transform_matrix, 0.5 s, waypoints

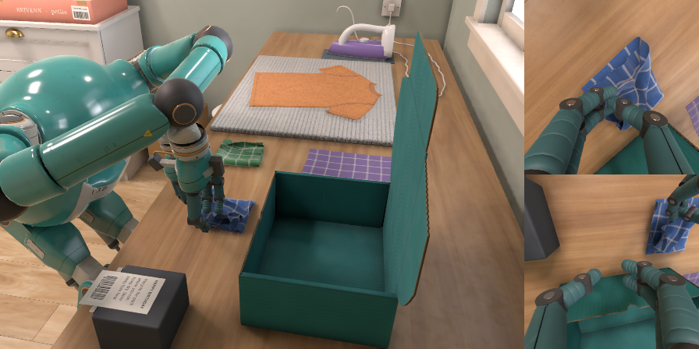R 588 -226 889, 3 18 -98, -21 96 17, 27, tips 0 -23 145, 12 21 147, -12 22 146. L 487 -94 808, 14 23 -96, 49 83 27, 0, tips 0 2 144, 12 -1 146, -12 0 146. Base. Camera 953 -783 1382, -36 77 -53, 91 42 0
right matrix: -0.976 -0.215 0.030 0.588 -0.206 0.962 0.178 -0.226 -0.067 0.167 -0.984 0.889; gripper: 0.027; thumb: 0.000 -0.023 0.145; index: 0.012 0.021 0.147; middle: -0.012 0.022 0.146
left matrix: -0.863 0.486 0.136 0.487 0.505 0.831 0.233 -0.094 0.001 0.270 -0.963 0.808; gripper: 0.000; thumb: 0.000 0.002 0.144; index: 0.012 -0.001 0.146; middle: -0.012 0.000 0.146
base: 0.000 0.000 0.000

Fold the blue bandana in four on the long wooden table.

right matrix: -0.976 -0.215 0.030 0.588 -0.206 0.962 0.178 -0.226 -0.068 0.168 -0.984 0.888; middle: -0.012 0.021 0.146
left matrix: -0.847 0.507 0.157 0.481 0.531 0.808 0.256 -0.103 0.003 0.301 -0.954 0.796; thumb: 0.000 -0.026 0.124; index: 0.012 0.023 0.132; middle: -0.012 0.024 0.131
